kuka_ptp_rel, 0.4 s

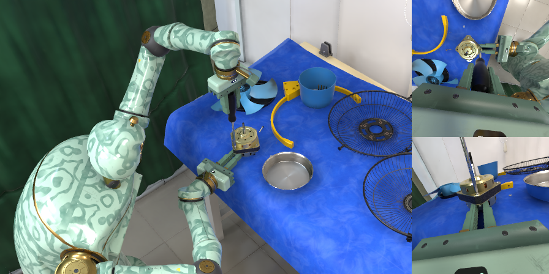R joints 107 -9 -100 102 0 -64 -67, 523 288 22, 53 85 0, 85 -53 0, 13. L joints 12 136 49 94 -91 130 -54, 529 291 228, -1 0 -100, -69 -72 0, 29. Torso joints 7. Camera 741 -851 1253, -18 69 -70, 98 14 -12

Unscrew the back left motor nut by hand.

R: PTP_REL {A1 -0.05, A2 0.03, A3 -0.03, A4 -0.01, A5 -0.07, A6 0.02, A7 0.04}
L: PTP_REL {A1 0.17, A2 0.22, A3 0.08, A4 0.50, A5 -0.06, A6 -0.13, A7 -46.07}
L: GRIP(0.0)
